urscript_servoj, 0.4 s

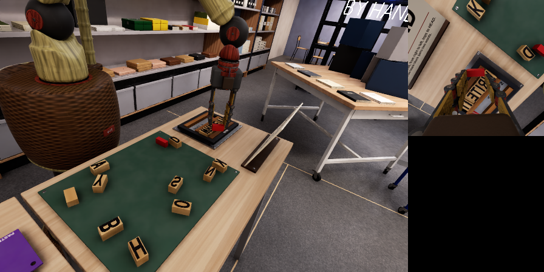R joints -7 21 31 85 -1 43 74, 627 68 83, 0 -1 -100, -92 -39 0, 41. Torso joints 255. Base. Camera 745 -567 411, -21 82 -53, 94 32 12
servoj([-0.1152, 0.3588, 0.5475, 1.4757, -0.0120, 0.7549, 1.2972])
rq_move(176)
set_torso([0.255])
set_base([0.000, 0.000, 0.0000])

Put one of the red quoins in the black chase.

servoj([-0.2853, 0.4257, 0.5233, 1.4016, -0.0039, 0.7879, 1.9258])
rq_move(182)
set_base([0.000, 0.000, 0.0003])
